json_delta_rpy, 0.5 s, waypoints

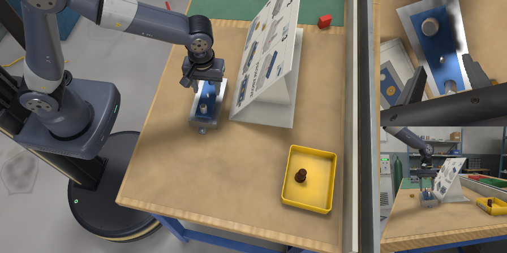R 507 141 943, 0 0 -100, -100 -1 0, 57. Base. Camera 694 -374 1678, -24 45 -86, 96 24 -15

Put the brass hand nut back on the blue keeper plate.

{"arm": {"position": {"x": -47.7, "y": 65.0, "z": 24.4}, "rotation": {"roll": -0.1, "pitch": -0.1, "yaw": 38.4}, "grip": 0.44}, "base": {"forward": 0.0, "left": 0.1, "turn_left": 0.0}}
